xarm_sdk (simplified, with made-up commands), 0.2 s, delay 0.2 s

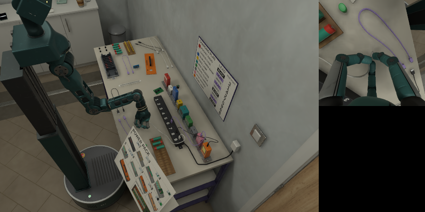R 409 -117 49, -17 1 -98, -47 88 9, 1, tips 0 -9 137, 9 5 154, -7 4 138. Base. Camera 204 -963 1298, 23 59 -77, 94 -35 1
arm.set_servo_cartesian([409.2, -116.7, 49.3, 174.9, -8.6, -151.4])
arm.set_gripper_position(7)
arm.move_thumb(0.0, -8.9, 137.4)
arm.move_index(8.5, 4.9, 154.0)
arm.move_middle(-7.0, 4.1, 137.6)
base.move(0.0, 0.0, 0.0)

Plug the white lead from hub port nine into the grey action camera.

arm.set_servo_cartesian([425.7, -129.4, 88.3, 174.5, -9.0, -152.3])
arm.set_gripper_position(0)
arm.move_thumb(0.0, 3.3, 126.7)
arm.move_index(4.5, 2.5, 152.4)
arm.move_middle(8.7, -4.8, 122.4)
